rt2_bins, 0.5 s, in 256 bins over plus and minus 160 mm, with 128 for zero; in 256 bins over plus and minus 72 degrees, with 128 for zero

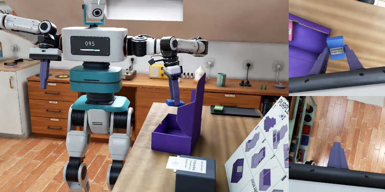R 405 -139 1028, 34 0 -94, 0 -100 0, 0. L 317 442 967, -2 16 -99, -96 -27 -2, 48. Base. Camera 1582 434 1350, -96 -10 -28, -11 99 2

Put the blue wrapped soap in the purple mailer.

0 128 128 128 128 128 128 254 198 126 117 140 134 81 166 128 128 128
